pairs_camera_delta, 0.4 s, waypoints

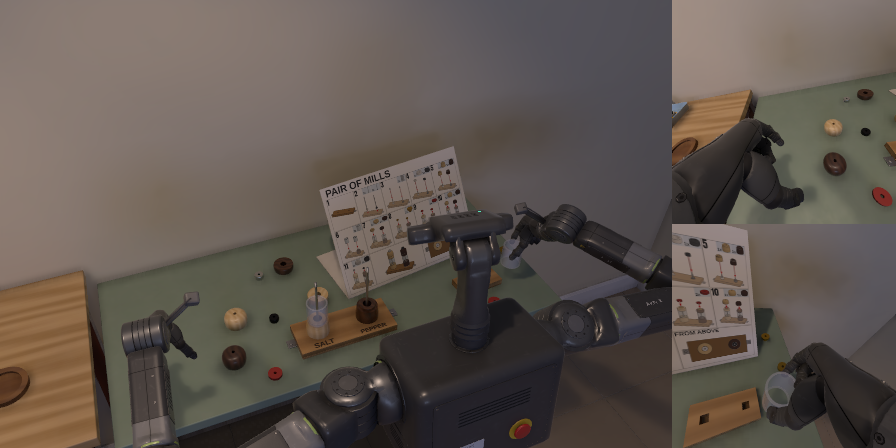R 465 59 1584, -36 67 65, 22 -62 75, 31, tips 15 12 125, 15 73 126, 7 43 67, -9 40 59, -21 39 54. L -325 248 1275, 32 56 76, 62 48 -62, 47, tips 15 -4 124, 15 -89 125, 7 -43 74, -10 -40 66, -21 -39 59. Base. Camera 1164, -2 -78 -63

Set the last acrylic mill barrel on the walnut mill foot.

R: position x=-82 y=-41 z=-51 rotation rx=+0.1 ry=-1.7 rz=-1.5 grip=-15 thumb thumb_x=+1 thumb_y=+13 thumb_z=-2 index index_x=+1 index_y=-12 index_z=-2 middle middle_x=+0 middle_y=+0 middle_z=-3 ring ring_x=+0 ring_y=+1 ring_z=-2 little little_x=+0 little_y=+1 little_z=-2 | L: position x=+0 y=+0 z=+1 rotation rx=+0.0 ry=+0.0 rz=+0.0 grip=+1 thumb thumb_x=+0 thumb_y=+0 thumb_z=+0 index index_x=+0 index_y=-1 index_z=+0 middle middle_x=+0 middle_y=+0 middle_z=+0 ring ring_x=+0 ring_y=+0 ring_z=+0 little little_x=+0 little_y=+0 little_z=+0 | base forward=+0 left=+0 turn_left=+0.0
